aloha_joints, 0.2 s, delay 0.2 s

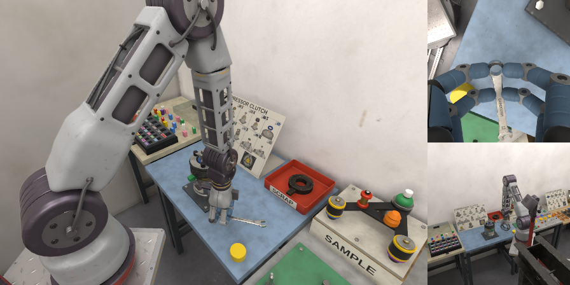R joints 49 40 137 -12 4 -21, 482 -274 60, -2 0 -100, 96 -27 -2, 13, tips 19 -17 130, 18 12 129, -18 11 130, -18 -12 130. Torso joints 479. Base. Camera -16 -313 709, 82 9 -56, 7 -100 -6
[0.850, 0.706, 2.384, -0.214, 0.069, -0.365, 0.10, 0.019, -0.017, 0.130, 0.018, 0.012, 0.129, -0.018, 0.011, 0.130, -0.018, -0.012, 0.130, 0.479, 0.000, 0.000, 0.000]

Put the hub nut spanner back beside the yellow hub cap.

[0.846, 0.745, 2.376, -0.619, 0.041, 0.043, 0.00, 0.019, -0.005, 0.125, 0.018, -0.008, 0.114, -0.018, -0.007, 0.117, -0.018, 0.005, 0.120, 0.479, 0.000, 0.000, 0.000]
